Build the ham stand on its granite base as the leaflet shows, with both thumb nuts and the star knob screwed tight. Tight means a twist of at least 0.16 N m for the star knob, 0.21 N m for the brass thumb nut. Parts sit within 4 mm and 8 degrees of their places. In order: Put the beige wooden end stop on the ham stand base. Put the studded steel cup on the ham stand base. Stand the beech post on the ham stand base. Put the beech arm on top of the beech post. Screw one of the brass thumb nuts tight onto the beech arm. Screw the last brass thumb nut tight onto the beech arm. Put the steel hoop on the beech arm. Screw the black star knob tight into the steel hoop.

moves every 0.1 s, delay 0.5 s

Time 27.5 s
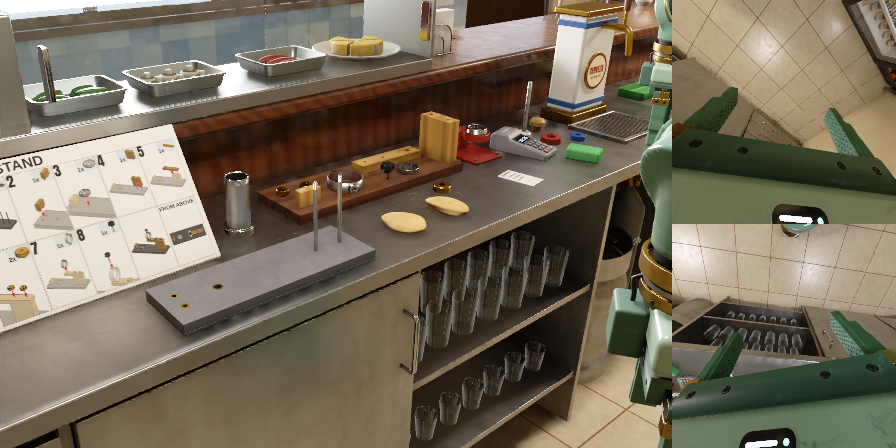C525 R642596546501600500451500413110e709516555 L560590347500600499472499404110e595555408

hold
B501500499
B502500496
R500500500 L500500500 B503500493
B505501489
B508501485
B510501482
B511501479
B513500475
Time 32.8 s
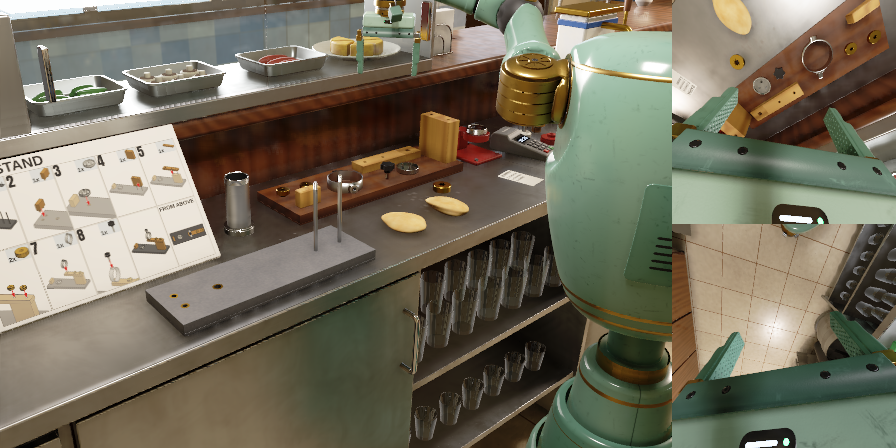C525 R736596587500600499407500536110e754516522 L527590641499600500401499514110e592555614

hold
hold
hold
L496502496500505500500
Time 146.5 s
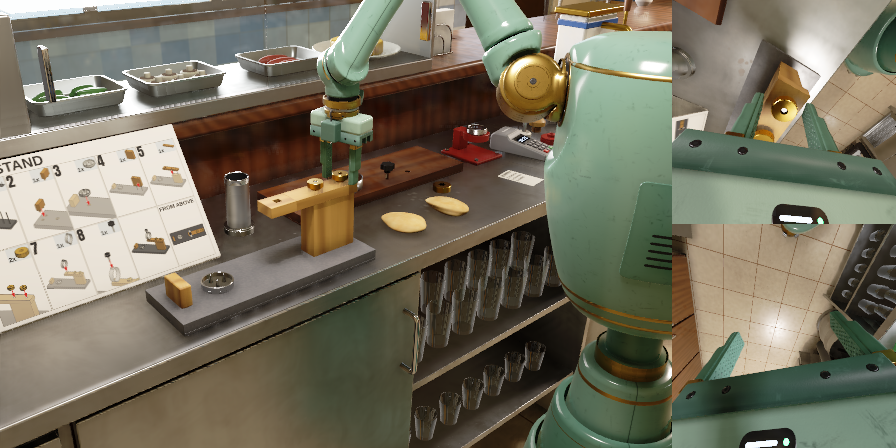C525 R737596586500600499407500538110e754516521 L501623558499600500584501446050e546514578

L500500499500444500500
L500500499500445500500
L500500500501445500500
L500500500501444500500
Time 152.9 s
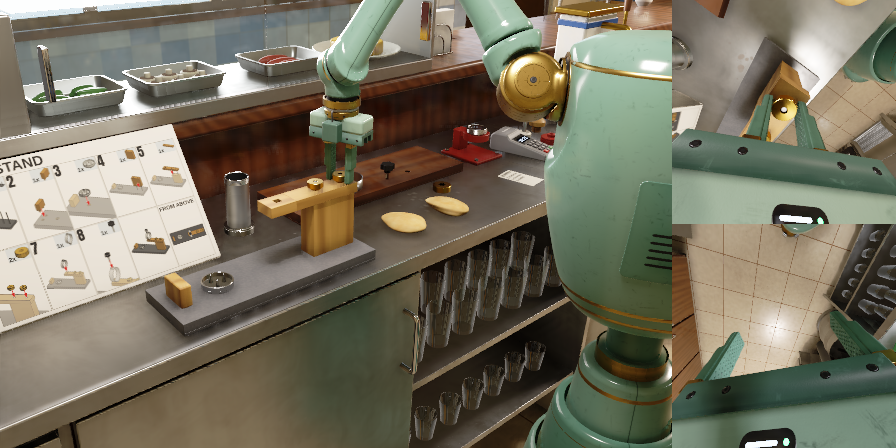C525 R737596586500600499407500538110e754515521 L501623558499600500588501453029e546514579

L500500500500477500500
L500500500501456499500e505518527
L500500500501447500500
L500500500500446500500
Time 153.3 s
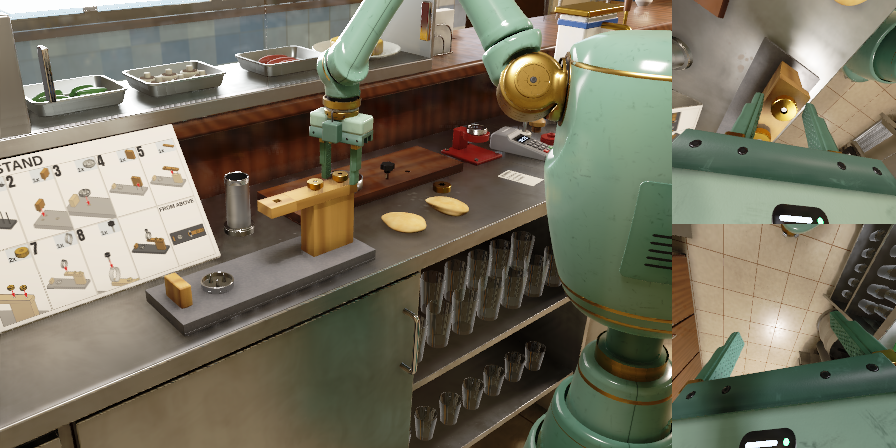C525 R737596586500600499407500538110e754515521 L501623558499600500588501453050e546514579

L500499499500446500500
L500500499501447500500
L500500500501446500500
L500500500500446500500
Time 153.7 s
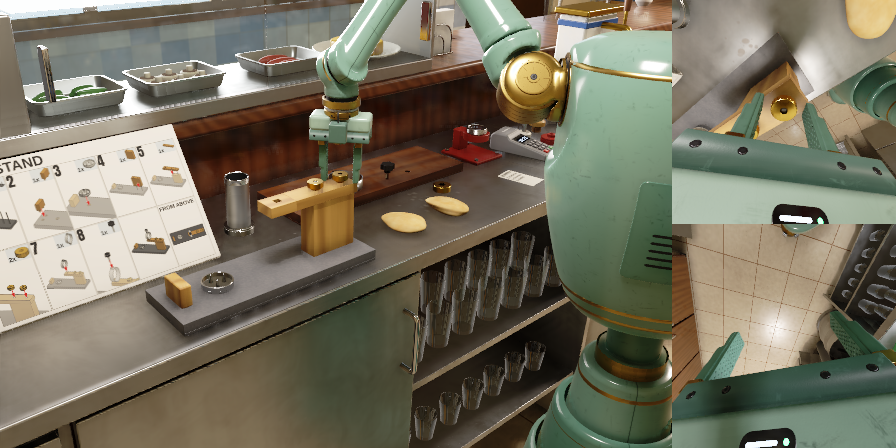C525 R737596586500600500407500538110e754516521 L501623558499600500600501496050e547518585

L500500500500446500500
L500500500501446500500
L500500499501446500500
L500500499500447500500
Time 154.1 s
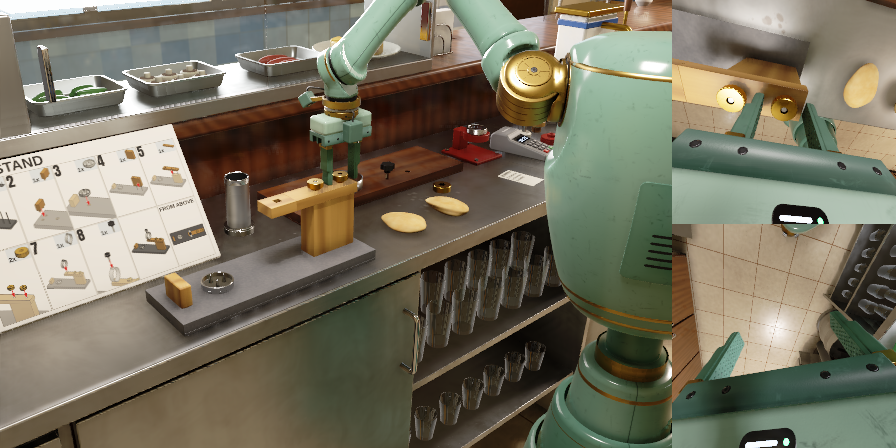C525 R737596586500600500407500538110e754516521 L501623558499600500571501571050e549529597

L500500499500447500500
L500500500500447500500
L500500500500455500500
L500500500500466500466
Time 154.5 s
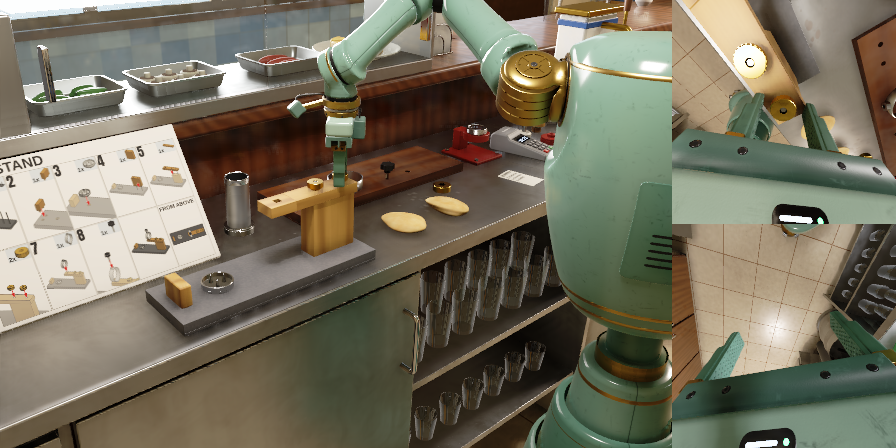C525 R737596586500600499407500538110e754516521 L501623558499600500495500600050e550540605

L500499499501481500500
hold
hold
L500499499500504500500
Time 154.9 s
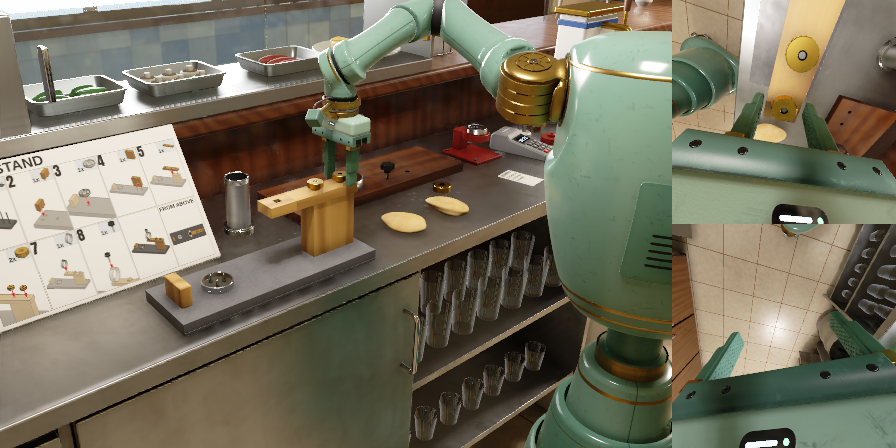C525 R737596586500600499407500538110e754516521 L501623558499600499425499567050e550552610

L500499499500523500500
L500500499500544500500
L500500499500553500500
L500500499500555500500
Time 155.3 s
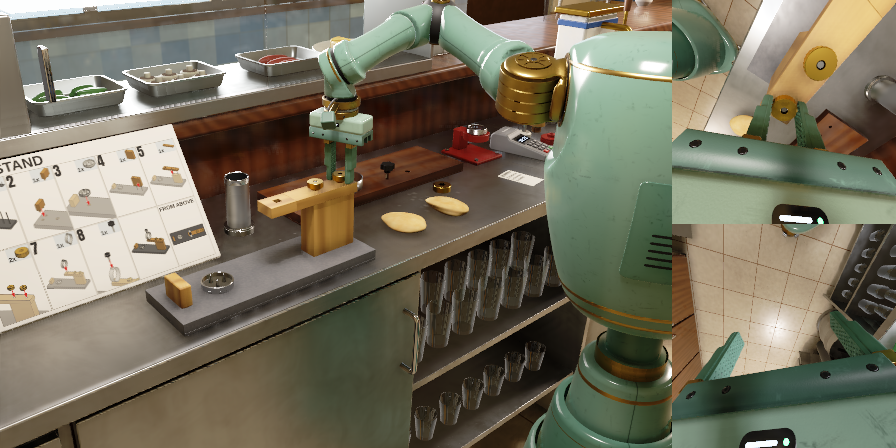C525 R737596586500600499407500538110e754516521 L501623559499600500412499547029e550557612

L500500500500555500500e499470487
L500500500499555500500
L500500500499555500500
L500500500500555500500
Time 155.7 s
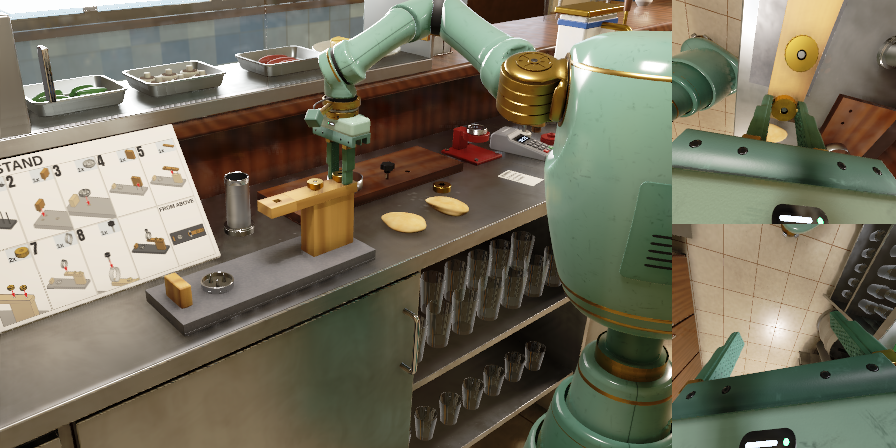C525 R737596586500600499407500538110e754516521 L501623558499600500441499580029e550552610

L500499500500555499500
L500499500499555499500
L500499500500554500500
L500499500500553500500
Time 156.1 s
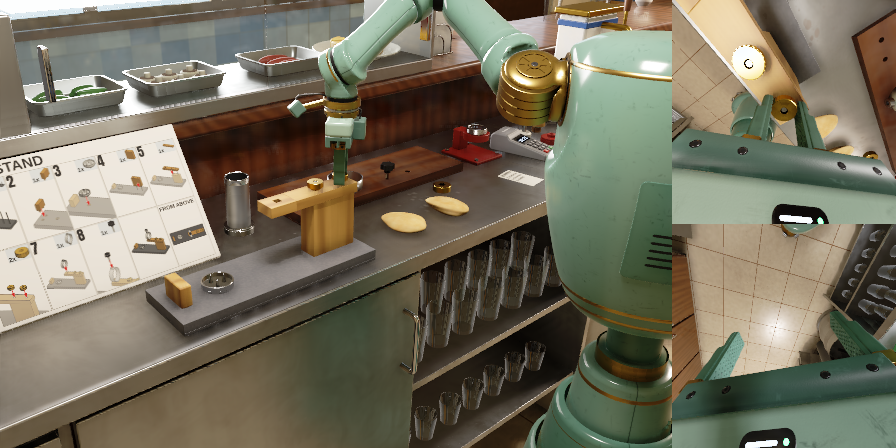C525 R737596586500600499407500538110e754516521 L501623558498600500520501598029e550540605

L500499500500546500500
L500499500500535500500
L500499500500519500500
L500499500500507500500
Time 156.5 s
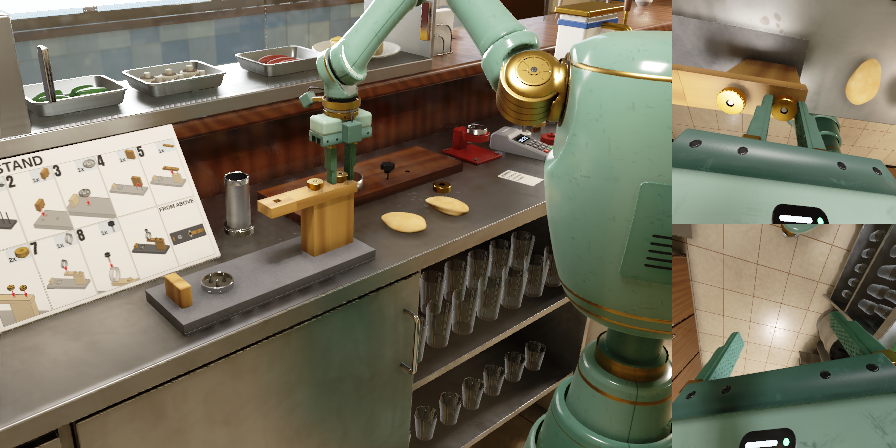C525 R737596586500600499407500538110e754516521 L501623558499600499586501551029e549528597

hold
hold
L500499500500506500500
L500499500500511500500
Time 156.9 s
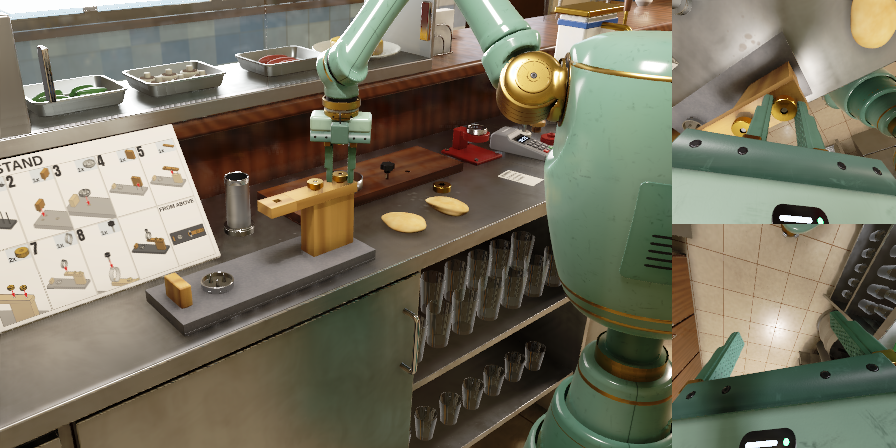C525 R737596586500600499407500538110e754516521 L501624558499600500600501493028e547520588

L500499500500509500500
hold
hold
L500499500500501500518
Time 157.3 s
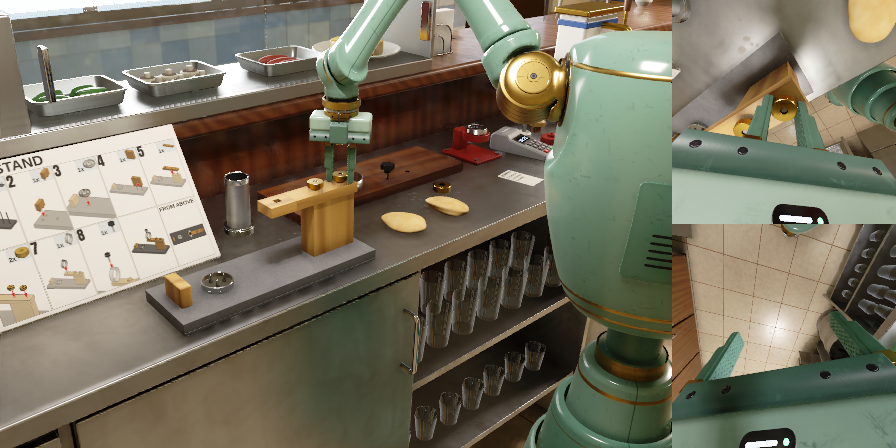C525 R737596586500600499407500538110e754516521 L501624558499600500599501489028e547519587

hold
hold
hold
hold
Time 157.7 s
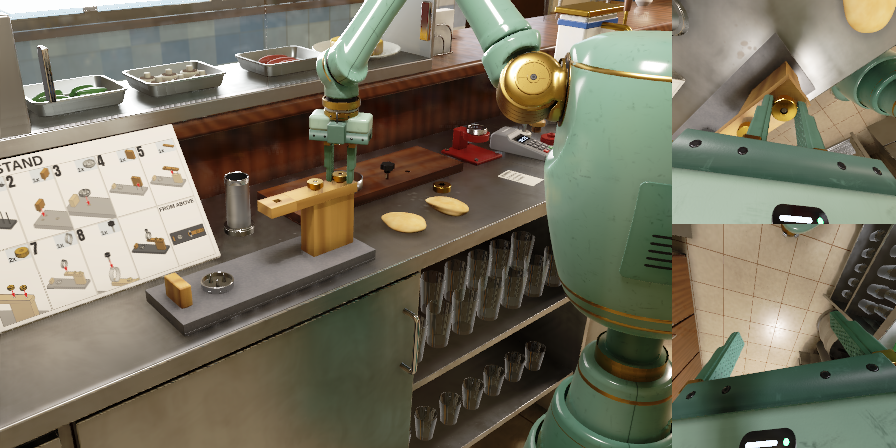C525 R737596586500600499407500538110e754516521 L501624558499600500598501480028e547518585

L500496499
L500490500500498500500
L500480502502489501500
L501472506503478501500
L502470517505464500500
L501473530507452500500
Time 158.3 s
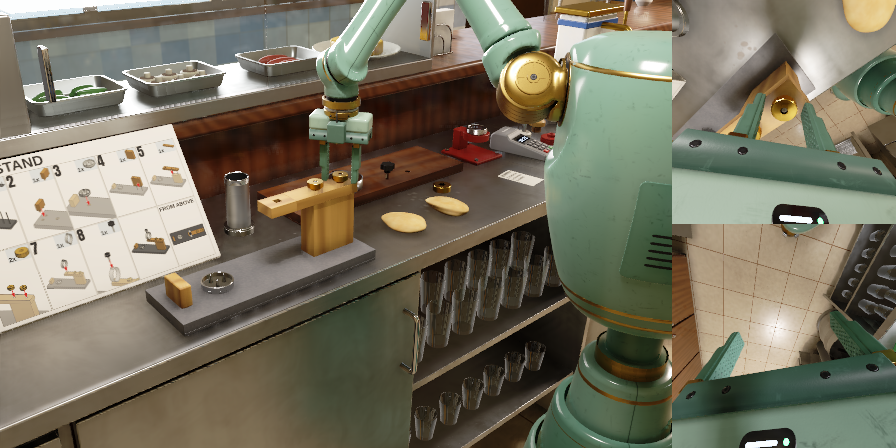C525 R737596586500600499407500538110e754516521 L501623558499600500598501479046e547518585

L501482540508448499500
L502492545509448497500
L503500546510448496500
L503505546510447495500
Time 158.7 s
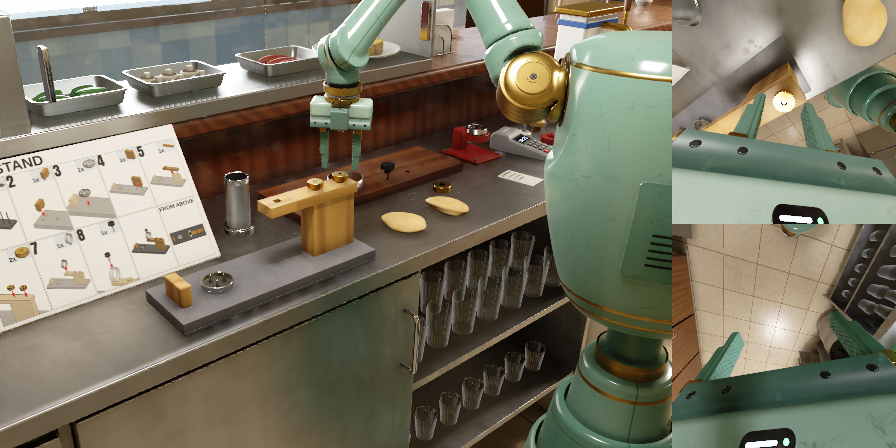C525 R737596586500600499407500538110e754516521 L501615559498600502600502496046e553516587

L502509545510448494500
L502512545511448493500
L502516544512449492500
L502518543513449490540
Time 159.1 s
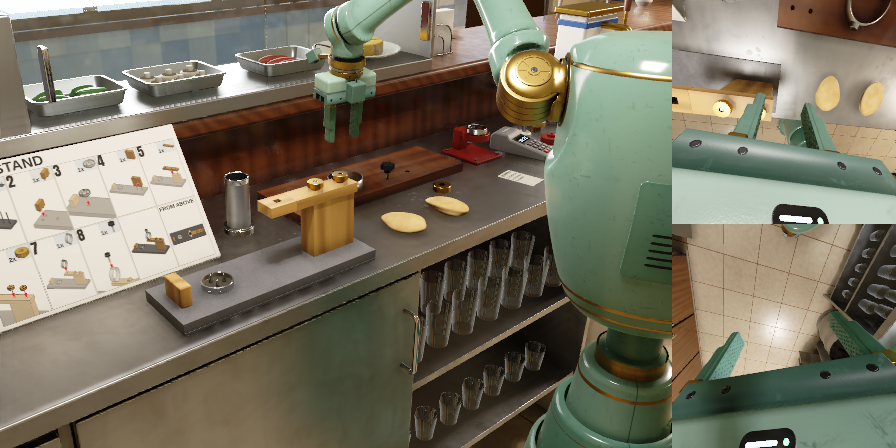C525 R737596586500600499407500538110e754516521 L501607576494599510575498566046e564524601

L502520541513450489540
L502522539513450488537
L502524537513452488500e513544506
L501526535513453487500e512541503
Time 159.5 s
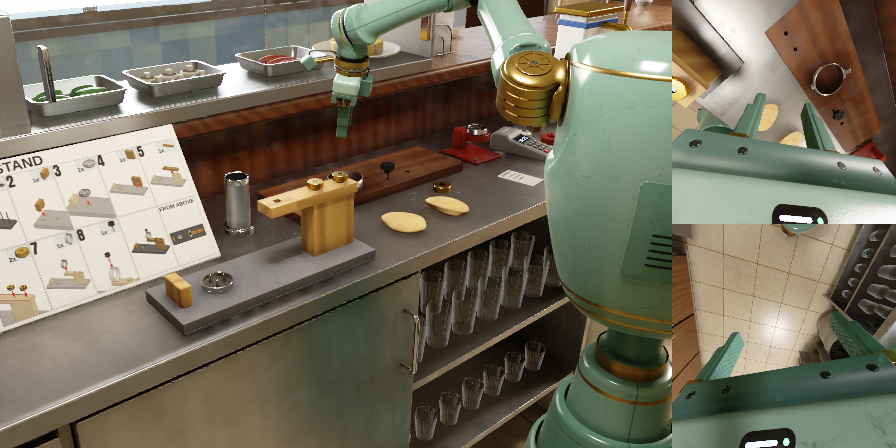C525 R737596586500600499407500538110e754516521 L502610596490598519506481598046e573542613

L501528531514454486500e510541500
L501531527514456485500e509539498
L500533521514457485500e507535496
L500533515513461486500
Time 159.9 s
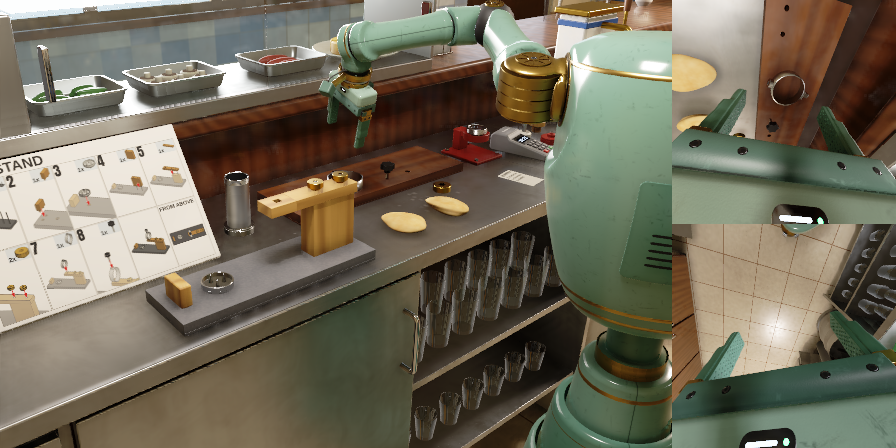C525 R737596586500600499407500538110e754516521 L503618614486595529434469569104e580562619

L500528508510472489500
L499521502506484494500
L499513500503493497500
L499507499
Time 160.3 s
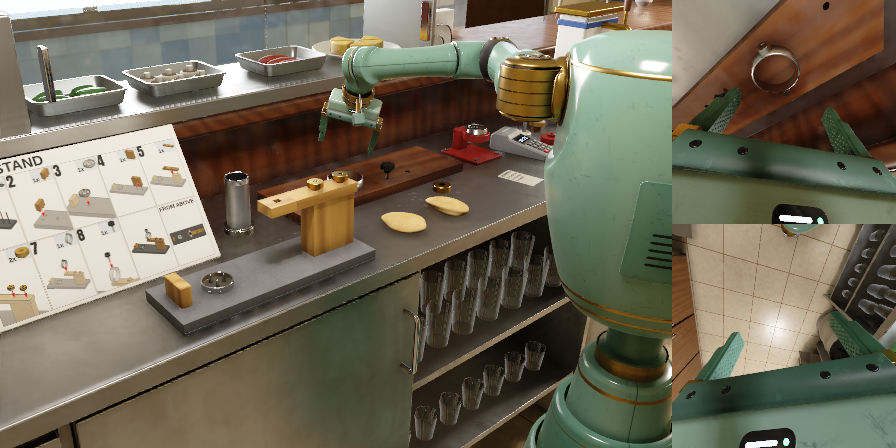C525 R737596586500600499407500538110e754515521 L503630628483591537402480504104e584580620

hold
L500501500
hold
hold
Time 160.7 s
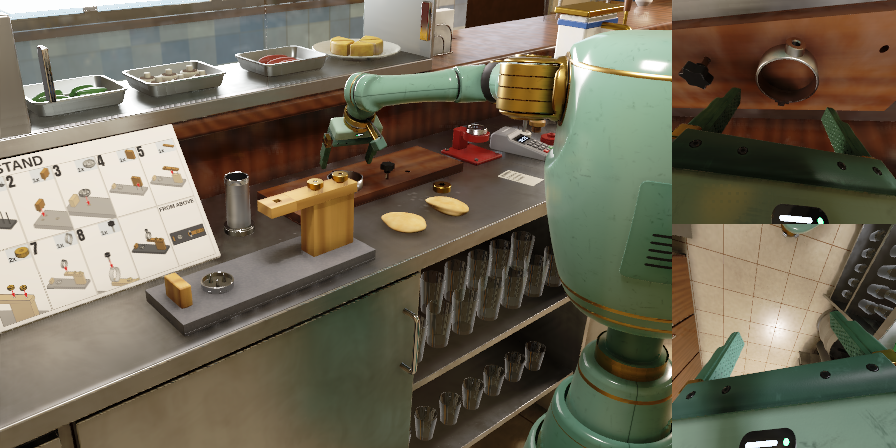C525 R737596586500600499407500538110e754515521 L503642633480588543408498461104e586590618

L500505500500499501500
L499512501
L499517501
L499519501
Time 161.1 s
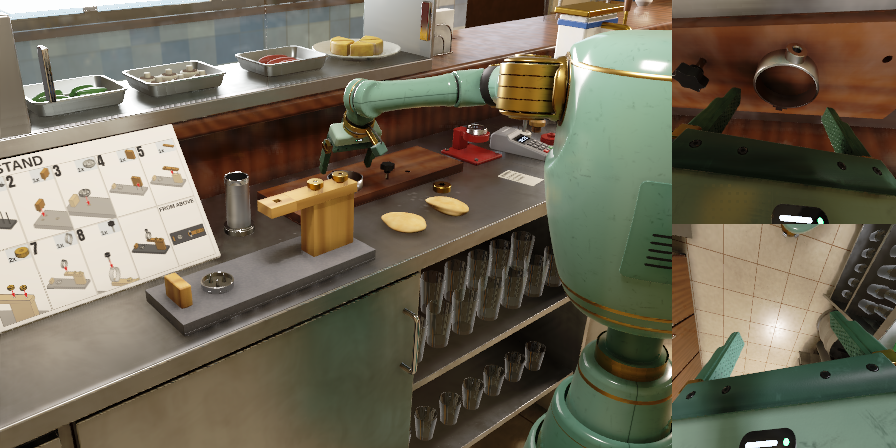C525 R737596586500600499407500538110e754515521 L503644633480588543409500459104e586591618

L500516500
L500510500
L500504499
L500501499
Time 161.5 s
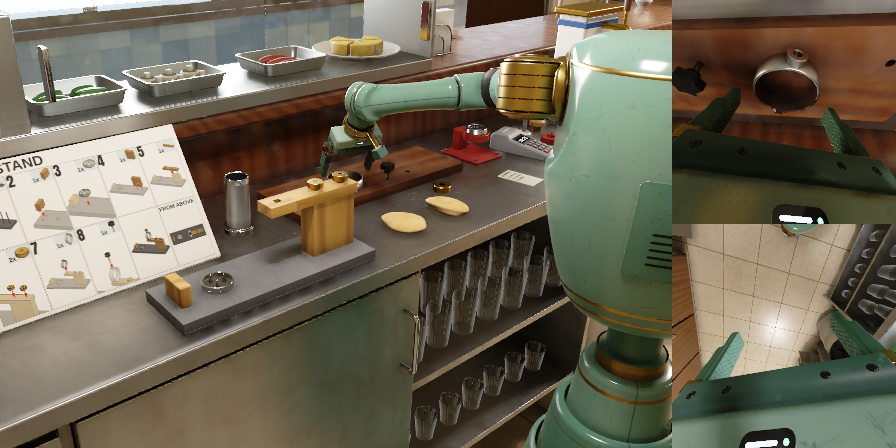C525 R737596586500600499407500538110e754515521 L503647633479588543409499459104e586593617

hold
L500500500500500500468
hold
hold
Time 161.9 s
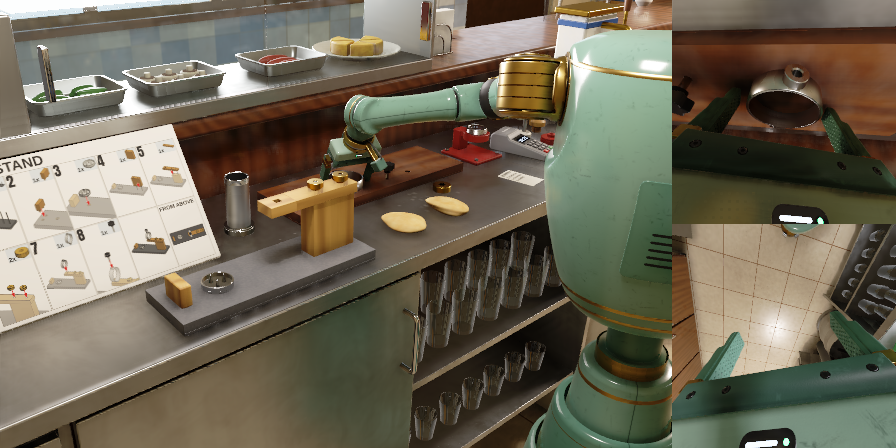C525 R737596586500600499407500538110e754515521 L503654634479588543409499459104e586598616

hold
L500498500
L500494500
L500488500
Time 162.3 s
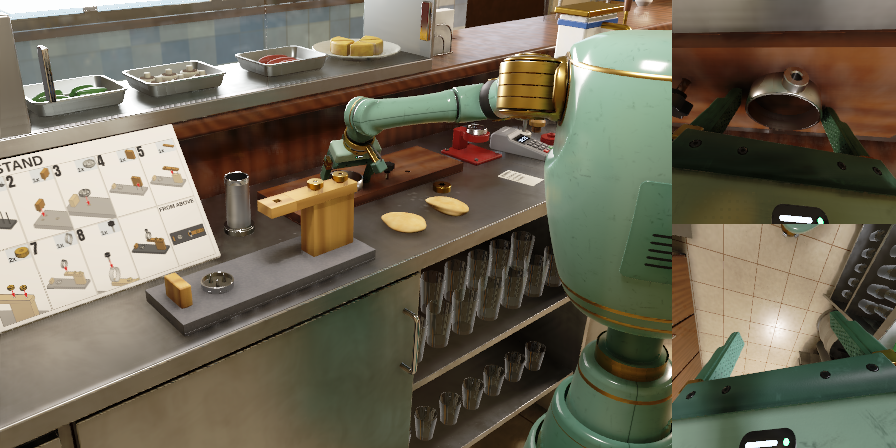C525 R737596586500600499407500538110e754515521 L503654634479588543409499459086e586598616

L500479499
L500473499
L500476500
L500482500
L500490500
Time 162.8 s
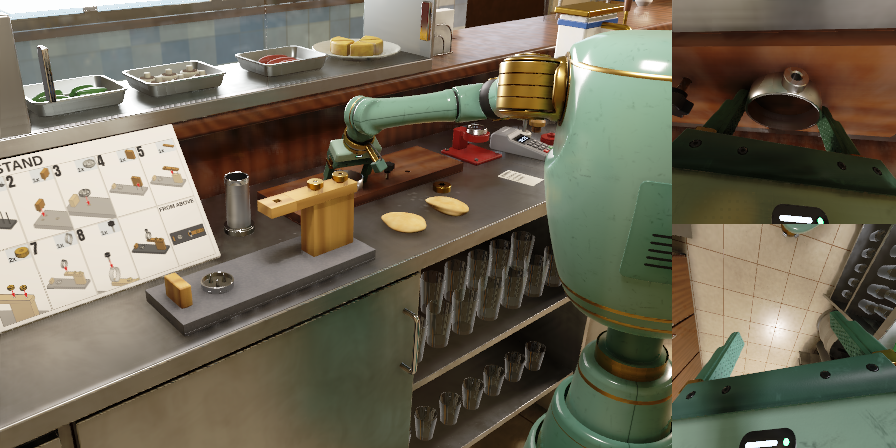C525 R737596586500600499407500538110e754515521 L503654634479588543409499459085e586598616

hold
hold
hold
L497495492498502503500
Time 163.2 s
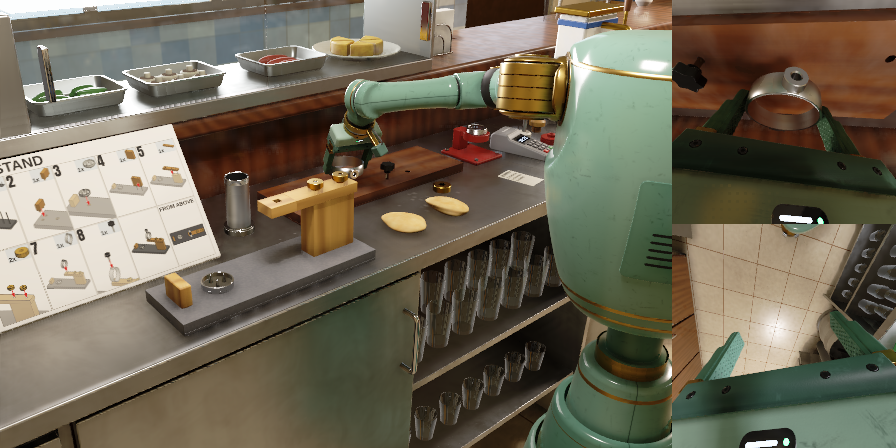C525 R737596586500600499407500538110e754515521 L503644634479588543409499458085e587592617

L494490483494505507500
L489483468488508512500
L484476454482512516500e500496501
L481473445477515518500e497497501
L479472442475515517500e495499501
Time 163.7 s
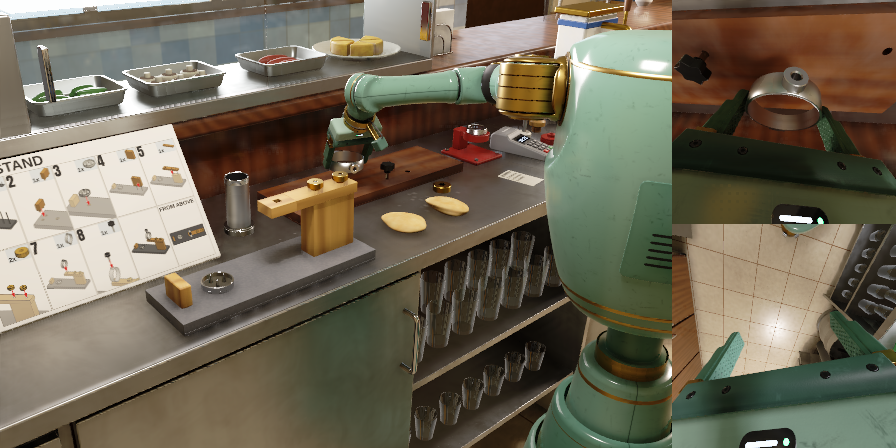C525 R737596586500600499407500538110e754515521 L503642634479588543409499459085e587590618

L479471440473515516500e491502500
L479470440471515515500e490504500
L479471439470515513500e487506499
L480471439470514511500e483509498
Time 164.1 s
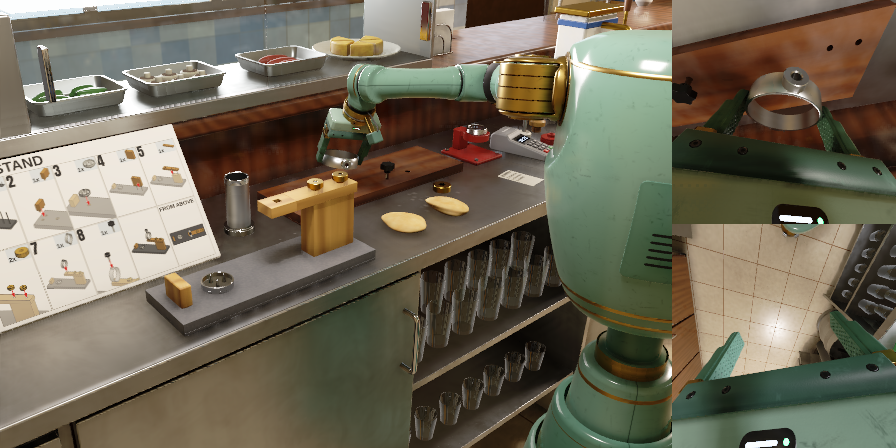C525 R737596586500600499407500538110e754515521 L498635620469590530407477472085e587589618

L480472439468513509500e481511497
L480472438467512507500e476515495
L480472437467511505500e472519492
L480474438466510504500e470522489
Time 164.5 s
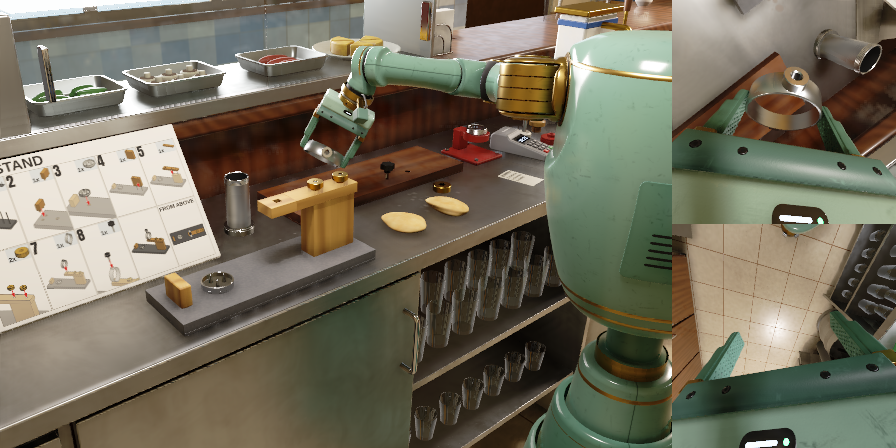C525 R737596586500600499407500538110e754516521 L490623595451587503413451509085e583590618

L481478438466508502500
L483483442468506501500
L487495455474504500500
L491506470481503499500
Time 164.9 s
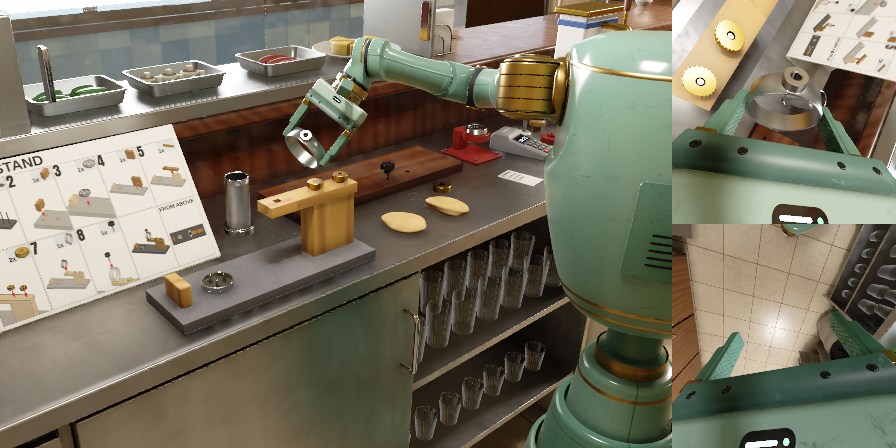C525 R737596586500600499407500538110e754516521 L482611568439575475425455549085e574594617

L496508484490502499500
L499506495497500500500
hold
hold
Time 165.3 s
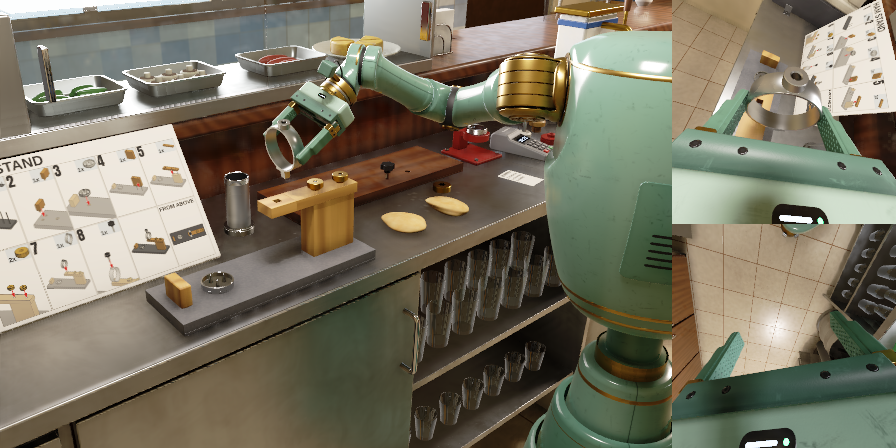C525 R737596586500600499407500538110e754516521 L474601542433555451434485574085e561604610

hold
L501503501500501500500
L501505502
L501505501499501501500
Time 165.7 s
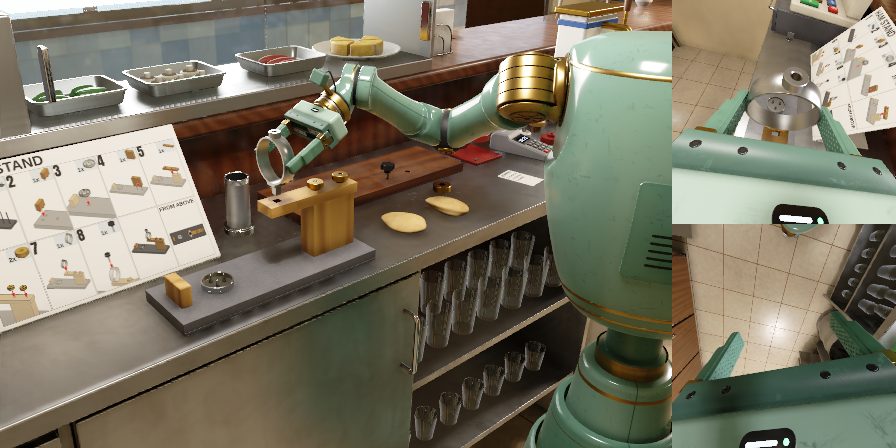C525 R737596586500600499407500538110e754516521 L472604534432547443436499577085e559613605

L500506500
L500507500500500500500
L500507500
L500507499
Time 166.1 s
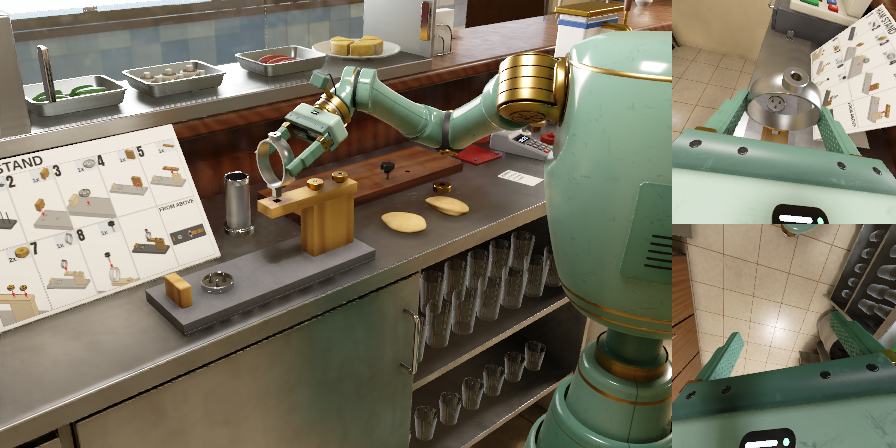C525 R737596586500600499407500538110e754516521 L472606534432547444436499577085e560614605

L500507499
L501507500
L500506500
L500503499
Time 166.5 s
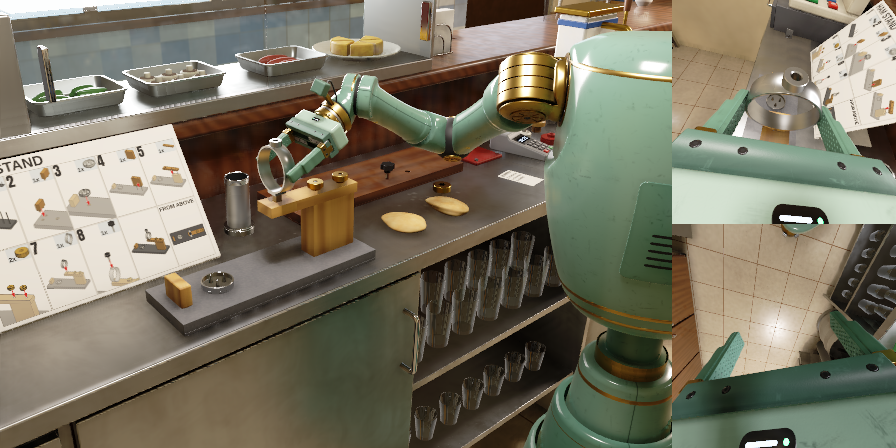C525 R737596586500600499407500538110e754516521 L472609535431546444437499577085e562617604

L500502499
hold
hold
L500502499500500499516
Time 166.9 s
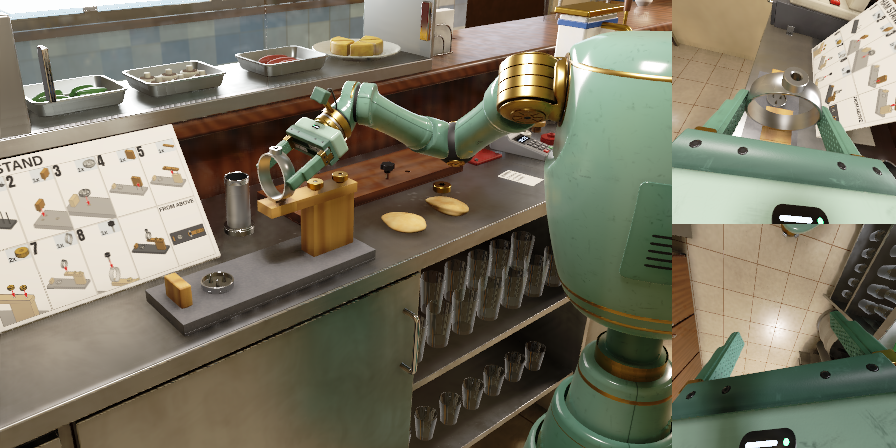C525 R737596586500600499407500538110e754516521 L472612535431546444437499577085e563619602

hold
hold
hold
L502499501
L504497503
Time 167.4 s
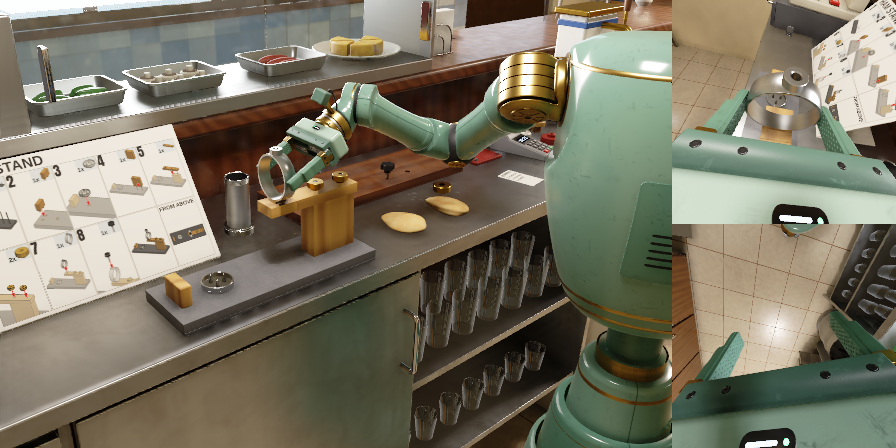C525 R737596586500600499407500538110e754516521 L472612535431545444437499577085e563620602

L509493508
L515487515
L521486526
L525488539e541484515
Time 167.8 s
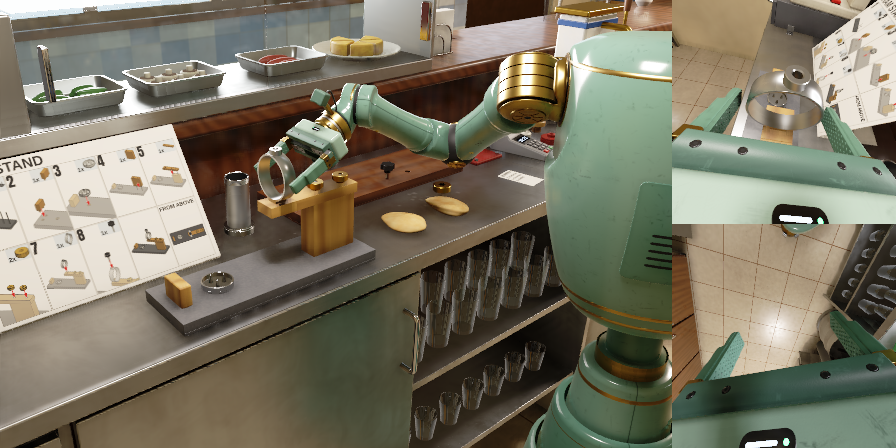C525 R737596586500600499407500538110e754516521 L472613534431546444437500577101e563620602

L526493549
L526499552
L526504552507496500500
L526509553519491500500
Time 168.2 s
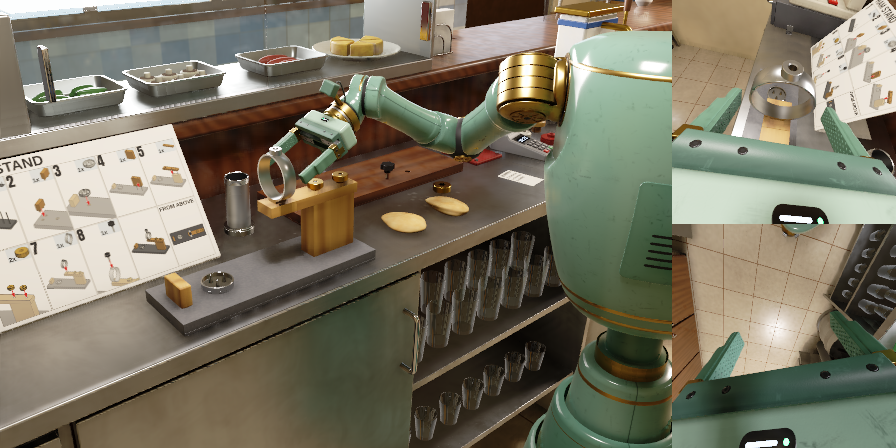C525 R737596586500600499407501538110e754516521 L477609540431546444437500577101e568617605

L527512554527486499500
L527514555530483498500
L527514555529481498500
L527515556529478497500
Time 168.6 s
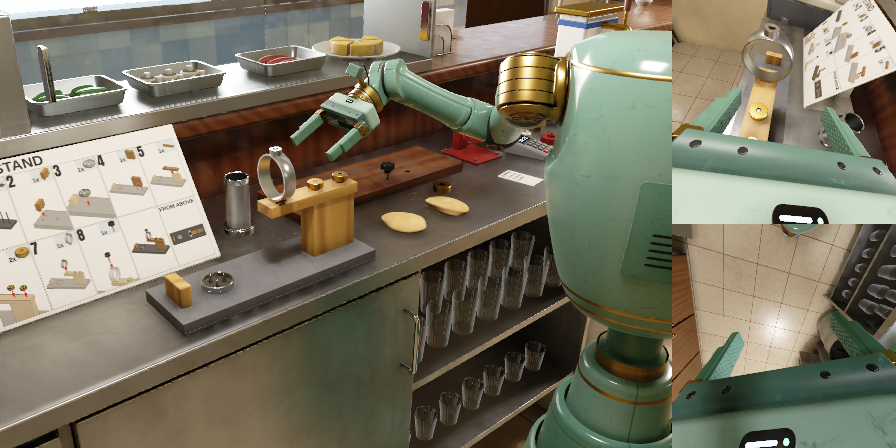C525 R737596586500600499407501538110e754515521 L488607561432547444436498577101e587612609

L527517555528477495460e505477506
L527518554526477494460
L528519555525475493468
L528520555524474491500
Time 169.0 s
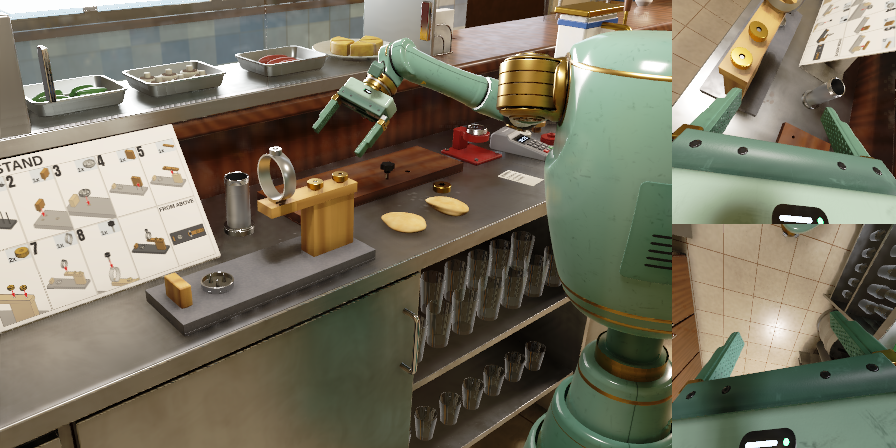C525 R737596586500600499407501538110e754515521 L500612585443568454422471555101e598602612

L527521555522473490500
L526522554520472489500
L525525551519472488500
L523529546517474487500e489508501
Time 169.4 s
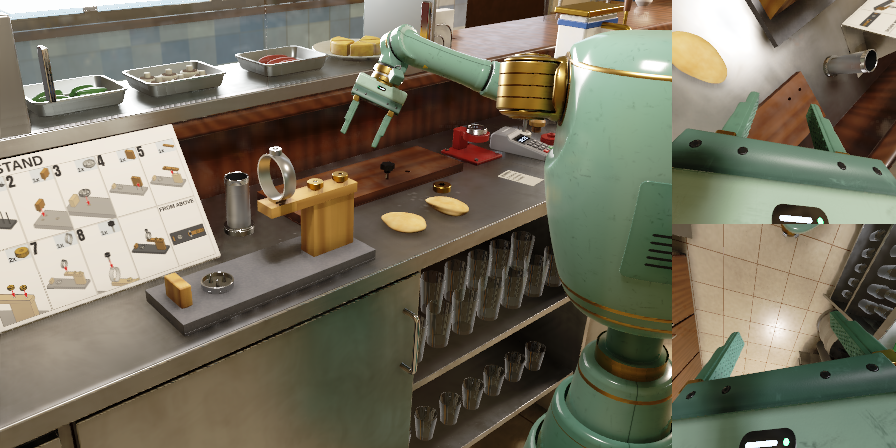C525 R737596586500600499407500538110e754515521 L511619609461586468408462511061e601594614

L518528534513479489500
L510524518508487492500
L504518507504493496500
L500512501502497498500
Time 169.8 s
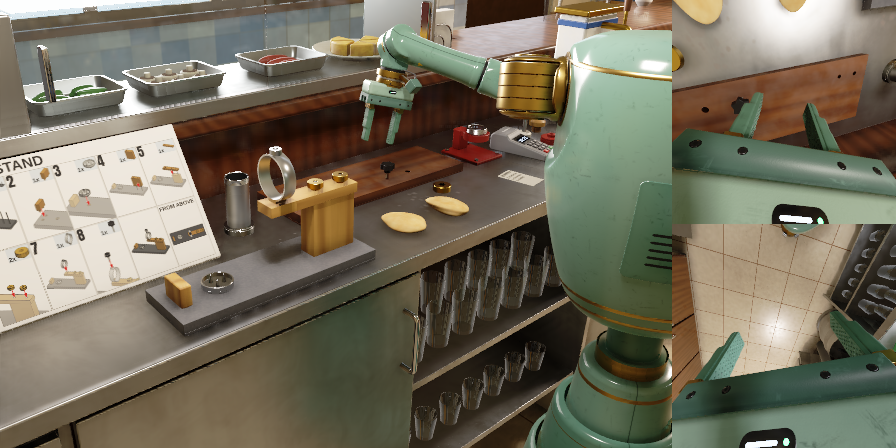C525 R737596586500600499407500538110e754515521 L523628633483598486410479463052e599592616

L500505500
hold
hold
hold
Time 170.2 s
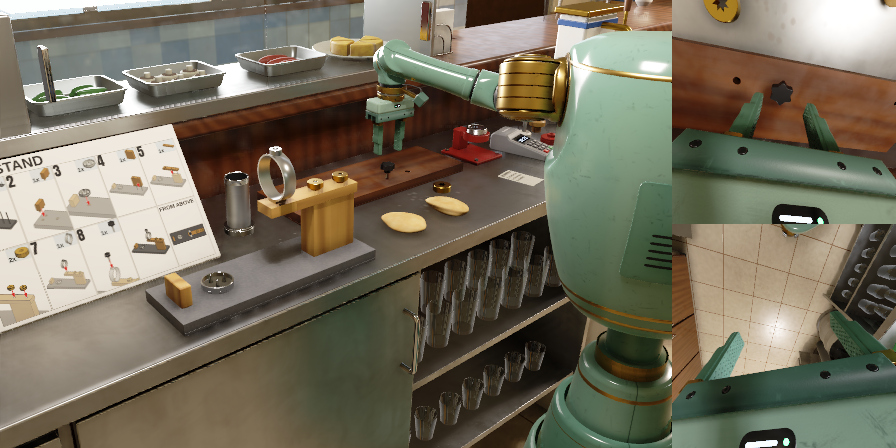C525 R737596586500600499407500538110e754516521 L529640645498600499421498438052e595597615

L500506500500499500500
L500512501
L500516501500499500500
L500518500
L500515499
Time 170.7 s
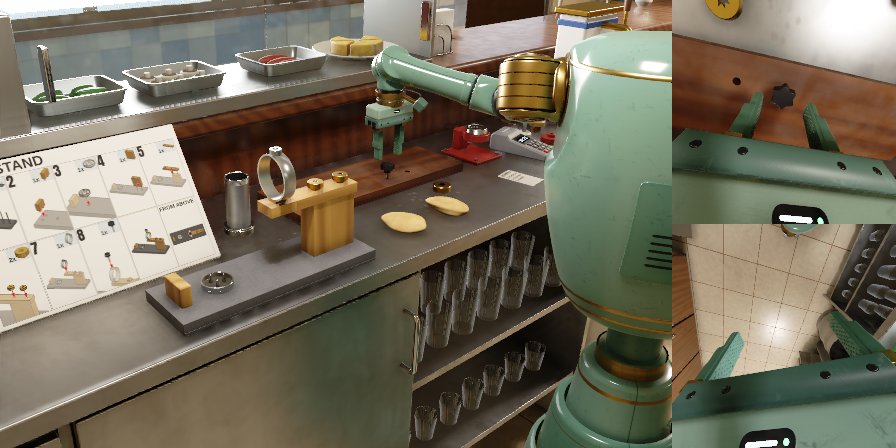C525 R737596586500600499407500538110e754516521 L529642645499600500422500437052e594599614

L500510499
L500505500
hold
hold
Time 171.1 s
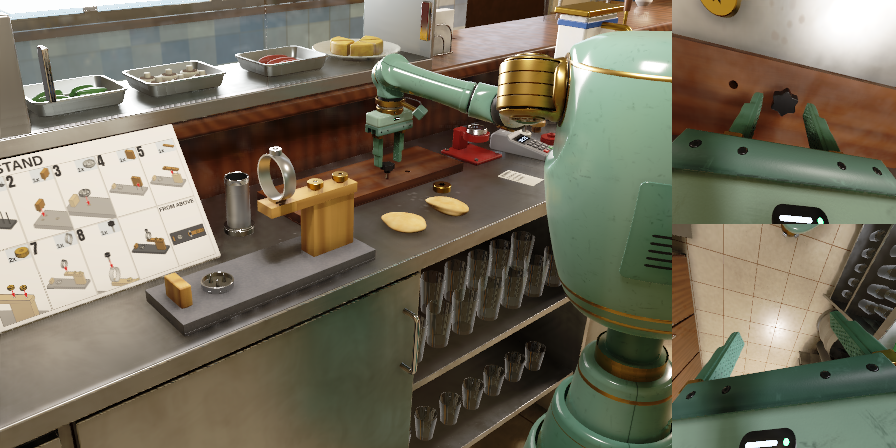C525 R737596586500600499407500538110e754516521 L529647646499600500423499436052e593603613

L499499499500500500466
hold
hold
hold
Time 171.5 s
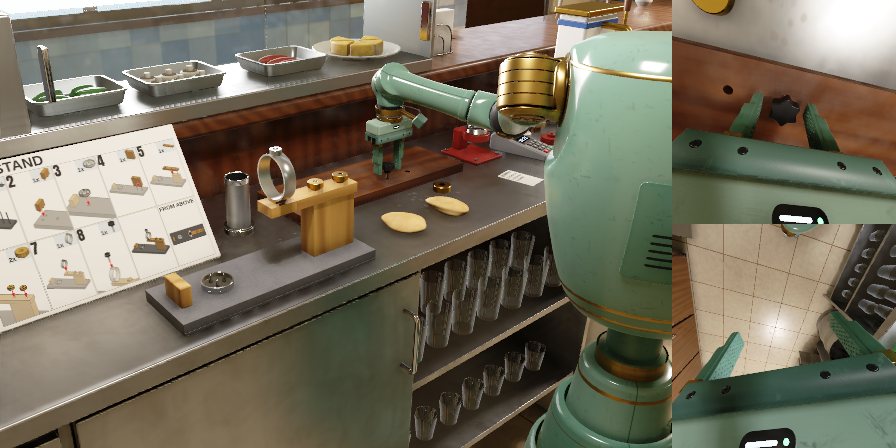C525 R737596586500600499407500538110e754516521 L529651646499600500423500436052e593607612

L500499500
L500494500
L500488500
L501481500
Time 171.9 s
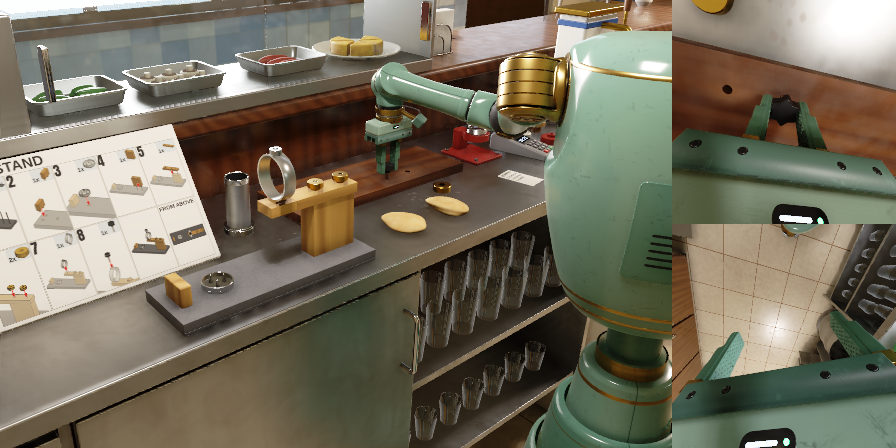C525 R737596586500600499407500538110e754516521 L529651646499600500423500436031e593607612

L501475500
L500477499
L500483500
L500491500
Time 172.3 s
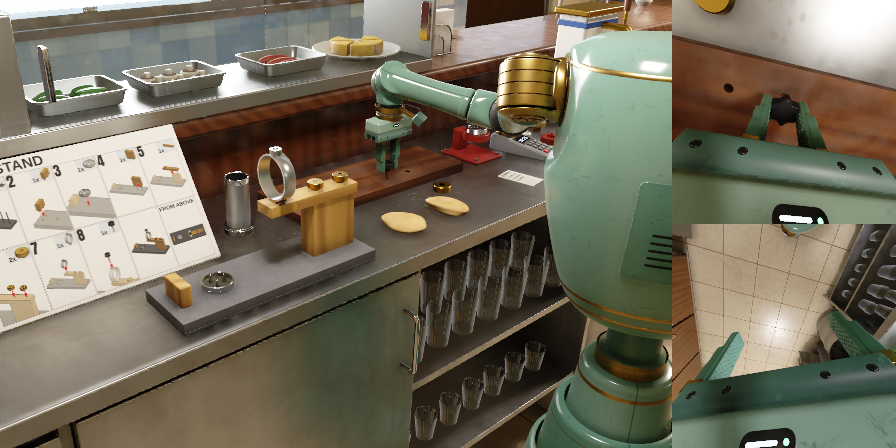C525 R737596586500600499407500538110e754516521 L529650646499600500423499436031e593606612

hold
hold
L497496494500497500500
L493491487500494500500
